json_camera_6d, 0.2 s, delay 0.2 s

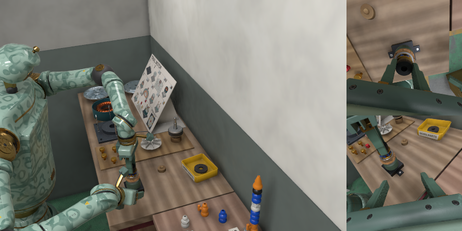R -153 276 1268, 27 12 96, 95 11 -28, 74. L -163 201 1382, 6 86 50, -14 50 -85, 34. Camera 973, -4 -86 -50
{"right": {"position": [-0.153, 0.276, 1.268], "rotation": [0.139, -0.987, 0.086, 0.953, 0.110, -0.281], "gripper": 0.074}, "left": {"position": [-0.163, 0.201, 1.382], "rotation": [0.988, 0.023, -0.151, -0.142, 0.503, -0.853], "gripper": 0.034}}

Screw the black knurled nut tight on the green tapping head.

{"right": {"position": [-0.153, 0.276, 1.268], "rotation": [0.140, -0.987, 0.086, 0.953, 0.110, -0.281], "gripper": 0.074}, "left": {"position": [-0.161, 0.201, 1.382], "rotation": [0.987, 0.017, -0.159, -0.144, 0.518, -0.843], "gripper": 0.050}}
